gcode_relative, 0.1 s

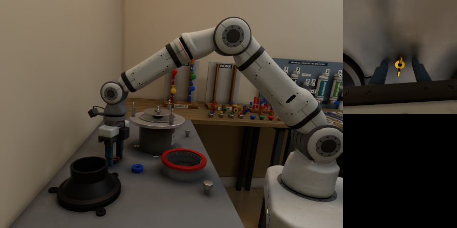R 659 170 837, 0 0 -100, 4 -100 0, 49. Camera 268 748 1175, 32 -91 -25, -94 -34 6

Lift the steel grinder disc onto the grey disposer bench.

G91 G1 X0.3 Y0.0 Z4.5 A0.0 B0.0 C0.0 S84.6
